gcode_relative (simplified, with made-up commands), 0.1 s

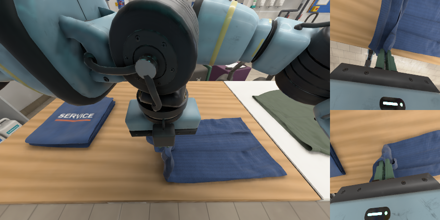R 570 7 203, 12 1 -99, 3 -100 0, 4. L 361 2 204, 12 0 -99, 4 -100 1, 6. Base. Head 0 42. Camera 217 -1 436, 74 0 -67, 0 -100 0

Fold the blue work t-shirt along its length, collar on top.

T1 G91 G1 X-0.1 Y7.4 Z-0.1 A0.0 B0.0 C0.0 S2.5
T2 G91 G1 X-0.5 Y6.6 Z-0.1 A0.0 B0.0 C0.0 S3.0
M100 (base) 0.5 -7.1 -0.1
